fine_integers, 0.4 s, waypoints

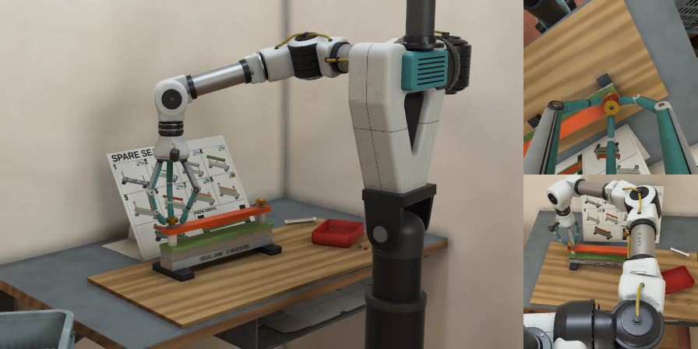R 597 30 153, 0 1 -100, 93 36 0, 36, tips 0 -24 200, 22 12 199, -21 13 199. Base. Camera -739 1330 674, 62 -76 -22, -77 -63 0
59748,2982,15300,-17754,-25880,-97,3625,0,-2442,19954,2152,1210,19918,-2088,1274,19901,0,0,0

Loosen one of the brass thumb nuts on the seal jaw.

59734,3121,15303,-28303,-13613,-98,3633,0,-2435,19958,2165,1209,19912,-2043,1261,19895,3,-4,0
